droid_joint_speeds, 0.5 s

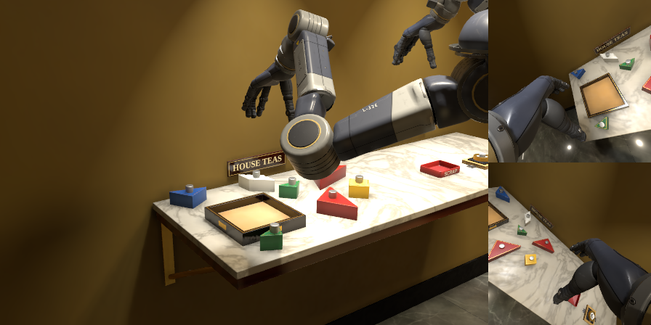R joints 58 86 -50 97 69 -98 28, 511 -299 418, 0 0 -100, 100 0 0, 96, tips 15 -12 123, 21 106 124, 4 106 125, -13 107 122, -28 104 102. L joints 36 70 -51 92 43 -97 32, 575 202 334, 0 0 -100, -100 0 0, 96, tips 15 12 123, 21 -106 124, 4 -106 125, -13 -107 122, -28 -104 102. Torso joints 696. Base. Camera -273 1053 615, 71 -63 -31, -67 -74 -1

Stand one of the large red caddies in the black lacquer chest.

[0.00, 0.00, 0.01, 0.02, 0.01, -0.01, 0.01, 0.00, 0.000, 0.000, 0.000, 0.000, 0.000, 0.000, 0.000, 0.000, 0.000, 0.000, 0.000, 0.000, 0.000, 0.000, 0.000, 0.01, 0.00, 0.00, 0.02, 0.00, -0.01, 0.00, 0.00, 0.000, 0.000, 0.000, 0.000, 0.000, 0.000, 0.000, 0.000, 0.000, 0.000, 0.000, 0.000, 0.000, 0.000, 0.000, 0.000, 0.185, -0.229, 0.098]
